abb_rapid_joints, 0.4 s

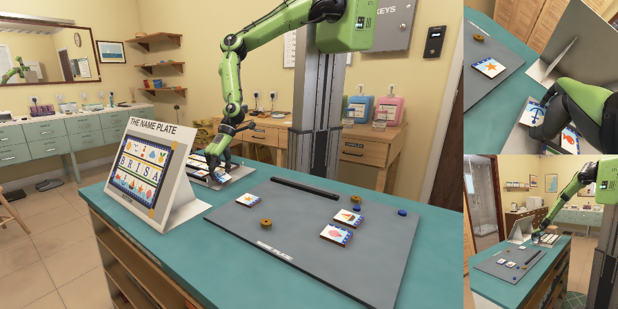R joints -48 59 82 -29 107, 188 -603 39, 1 0 -100, 51 -86 0, 33, tips 16 13 124, 15 79 125, 7 45 63, -10 43 56. Torso joints 933. Base. Camera 942 -792 367, -91 28 -32, 31 95 -3
MoveAbsJ [-47.7,59.1,81.7,-28.5,106.7], vmax, fine, tool0;
g_MoveTo 33.5;
Set_thumb [15.8,13.2,124.4];
Set_index [14.8,78.7,125.4];
Set_middle [6.5,44.8,62.9];
Set_ring [-10.1,42.8,55.9];
Set_torso [933.0];
Set_base [0.0,0.0,0.0];

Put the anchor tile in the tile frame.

MoveAbsJ [-44.3,55.7,78.1,-26.2,102.7], vmax, fine, tool0;
g_MoveTo 18.5;
Set_thumb [15.9,22.3,123.5];
Set_index [16.1,70.4,124.3];
Set_middle [6.6,44.8,62.9];
Set_ring [-10.0,42.3,56.2];
